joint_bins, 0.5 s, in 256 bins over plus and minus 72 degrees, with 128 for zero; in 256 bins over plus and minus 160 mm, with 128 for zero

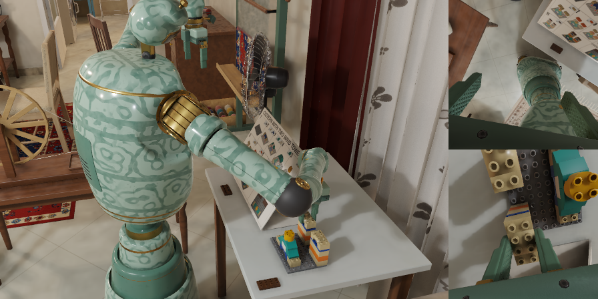R joints 50 57 -64 103 -147 97 121, 447 -320 91, 0 -1 -100, -95 30 0, 31. L joints 130 55 -85 125 -106 133 -154, 351 225 484, 1 2 -100, 1 -100 -2, 110. Torso joints 333. Base. Camera -320 -1088 932, 45 75 -49, 85 -52 -1

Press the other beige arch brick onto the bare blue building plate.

127 129 128 129 128 128 129 48 128 128 128 128 128 128 128 255 128 128 128 128
